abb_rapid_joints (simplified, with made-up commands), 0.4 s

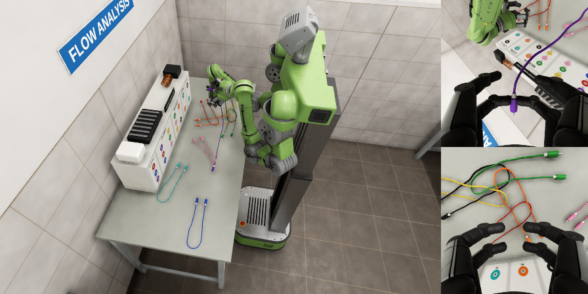R joints 24 -13 58 69 118 150 13, 444 -361 146, 0 0 -100, 15 99 0, 26, tips 18 -21 130, 18 21 130, -18 21 130, -18 -21 130. L joints -45 -23 70 114 130 130 100, 394 -98 469, 63 -56 -53, 5 72 -70, 52, tips 18 38 133, 18 -30 147, -18 -11 129, -18 10 129. Torso joints 832. Base. Camera 182 906 1284, 11 -62 -78, -98 -18 0
T_ROB_R: MoveAbsJ [24.2,-13.5,57.9,69.1,118.2,150.2,12.8], v10, fine, tool0;
T_ROB_R: g_MoveTo 26.2;
T_ROB_R: Set_thumb [18.4,-21.3,130.5];
T_ROB_R: Set_index [18.4,20.9,130.3];
T_ROB_R: Set_middle [-18.4,20.9,130.3];
T_ROB_R: Set_ring [-18.4,-20.9,130.3];
T_ROB_L: MoveAbsJ [-45.2,-22.7,70.1,113.6,130.0,129.5,99.8], v10, fine, tool0;
T_ROB_L: g_MoveTo 51.6;
T_ROB_L: Set_thumb [18.4,37.7,133.4];
T_ROB_L: Set_index [18.4,-29.8,146.8];
T_ROB_L: Set_middle [-18.4,-11.3,128.6];
T_ROB_L: Set_ring [-18.4,10.4,128.6];
Set_torso [832.3];
Set_base [0.0,0.0,0.0];

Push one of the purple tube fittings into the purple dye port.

T_ROB_R: g_MoveTo 26.5;
T_ROB_R: Set_thumb [18.4,-21.4,130.3];
T_ROB_R: Set_index [18.4,21.1,130.4];
T_ROB_R: Set_middle [-18.4,21.1,130.4];
T_ROB_R: Set_ring [-18.4,-21.1,130.5];
T_ROB_L: MoveAbsJ [-45.3,-16.1,79.1,108.9,128.7,130.8,90.1], v300, fine, tool0;
T_ROB_L: g_MoveTo 51.4;
T_ROB_L: Set_index [18.4,-29.6,146.8];
T_ROB_L: Set_middle [-18.4,24.7,95.2];
T_ROB_L: Set_ring [-18.4,-24.2,95.7];
